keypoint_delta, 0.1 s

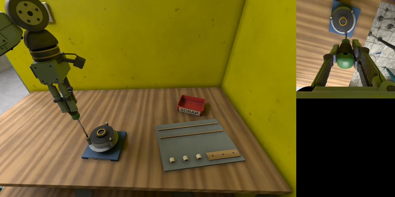R -263 260 358, 0 100 0, 15 0 -99, 31. Base. Camera 511, -3 58 81, 100 6 0

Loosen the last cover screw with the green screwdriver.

R501500501522500489478500511
